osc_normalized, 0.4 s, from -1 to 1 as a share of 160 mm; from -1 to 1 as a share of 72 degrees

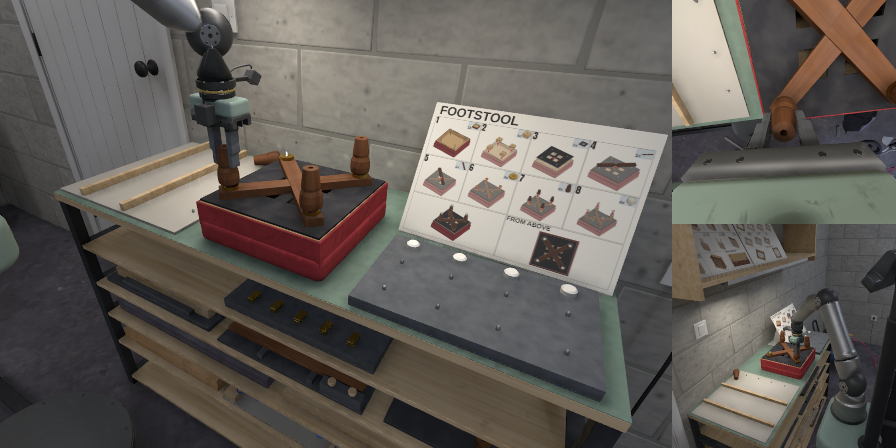R 431 -323 181, 0 0 -100, -5 -100 0, 33. Base. Camera -89 -864 457, 75 42 -51, 49 -87 2

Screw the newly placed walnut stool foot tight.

[0.000, 0.000, 0.000, 0.003, 0.000, -0.640, 1.00, 0.000, 0.000, 0.000]
